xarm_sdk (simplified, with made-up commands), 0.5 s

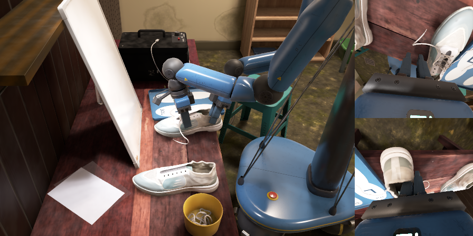R 383 72 58, 24 38 -89, -58 79 18, 9. L 462 181 106, -24 1 -97, 45 -88 -12, 19. Base. Camera 239 1090 825, 22 -77 -60, -96 -28 1
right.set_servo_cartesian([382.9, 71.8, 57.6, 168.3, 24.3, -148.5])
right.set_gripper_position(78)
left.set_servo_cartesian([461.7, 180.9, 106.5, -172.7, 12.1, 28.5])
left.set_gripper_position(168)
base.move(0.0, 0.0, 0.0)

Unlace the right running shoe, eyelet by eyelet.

right.set_servo_cartesian([382.4, 71.5, 53.8, 168.5, 24.2, -148.4])
right.set_gripper_position(0)
left.set_servo_cartesian([450.1, 122.6, 126.3, -174.9, 6.6, 26.9])
base.move(0.0, -0.1, 0.0)
